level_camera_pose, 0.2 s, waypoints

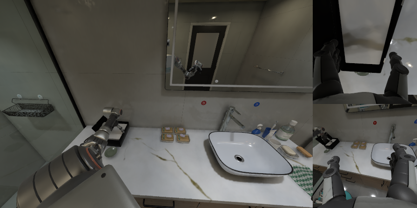R 465 326 112, -22 29 93, 98 4 22, 126, tips 0 -75 145, 23 74 147, 0 74 147, -23 74 147. L -380 704 715, 1 100 9, 100 0 -8, 126, tips 0 73 145, 23 -71 147, 0 -72 147, -23 -72 147. Base. Head 44 30. Camera 816, 0 50 87, 100 0 0
R616582278478529593598504522126t500500500i500500500m500500500r500500500 L405676429501600509600500492126t500500500i500500500m500500500r500500500 B500500500 E500500

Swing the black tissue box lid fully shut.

Lr500497499 E499500
